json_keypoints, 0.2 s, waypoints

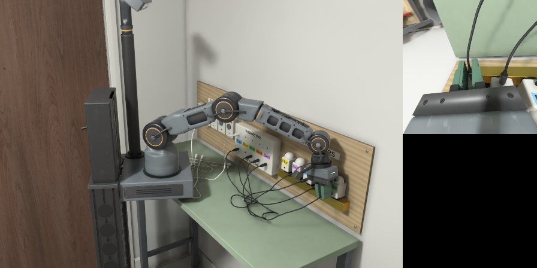R 617 -325 149, 12 -17 -98, -42 88 -21, 12. Base. Camera 69 -1516 837, 9 93 -35, 99 -10 0
{"arm": {"points": [602.5, -305.1, 266.6, 623.9, -339.3, 152.5, 610.6, -311.5, 146.1]}, "base": [0.0, 0.0, 0.000]}

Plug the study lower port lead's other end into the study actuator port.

{"arm": {"points": [612.0, -300.6, 266.6, 631.2, -329.6, 151.3, 622.7, -312.0, 147.2]}, "base": [-0.2, 0.0, -0.001]}
